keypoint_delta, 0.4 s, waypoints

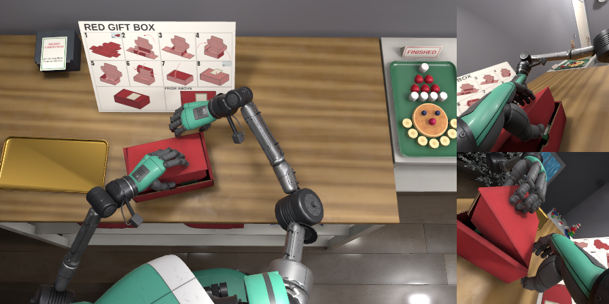R -107 1243 471, -23 97 4, -95 -21 -23, 56, tips 15 11 125, 21 82 125, 4 82 125, -13 83 121, -27 85 109. L -133 1188 327, 57 80 18, -48 50 -72, 56, tips 15 -11 124, 21 -83 126, 4 -82 125, -12 -83 121, -28 -85 109. Base. Camera 2164, 0 95 31, 100 0 0

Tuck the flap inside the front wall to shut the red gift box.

R499501501504501500496499496t500500500i501501500m500500500r500500500l500500500 L502506496502498503498502497t498499500i500501500m500500501r500500500l500500500 B500500500
